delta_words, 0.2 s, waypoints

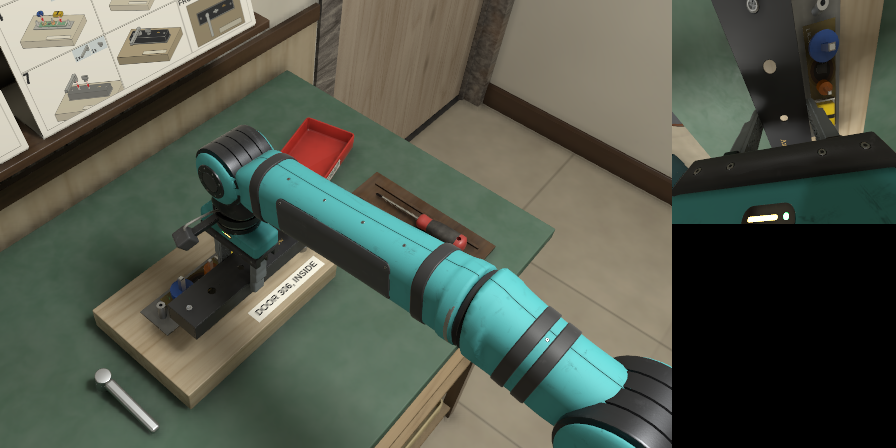R -77 864 650, 0 100 0, -77 0 64, 58. Base. Camera 992, 6 75 66, 100 -8 0

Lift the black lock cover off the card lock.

R right 15 down 45 near 12 tipaway 0 close 10 B500500500
